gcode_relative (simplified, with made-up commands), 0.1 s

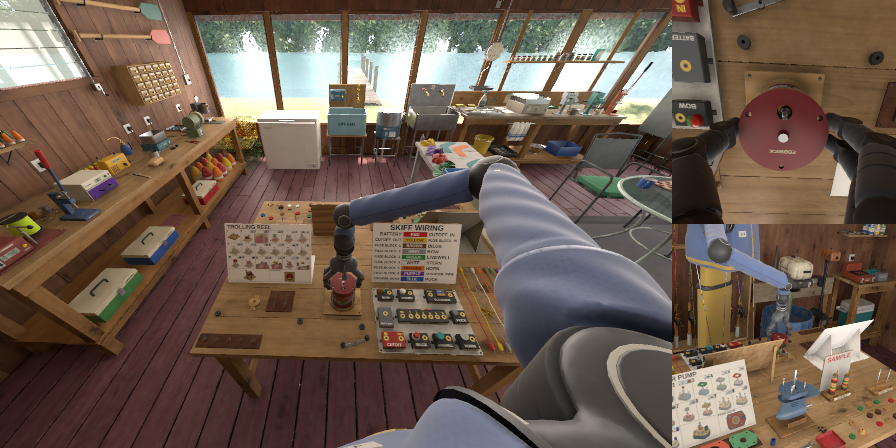R 671 -282 119, 0 0 -100, 41 91 0, 104, tips 0 -65 177, 15 60 178, -15 62 178. Base. Camera 137 -39 937, 72 -28 -63, -37 -93 0

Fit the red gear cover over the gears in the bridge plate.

G91 G1 X0.0 Y-0.3 Z-2.1 A0.0 B0.0 C0.0 S88.4
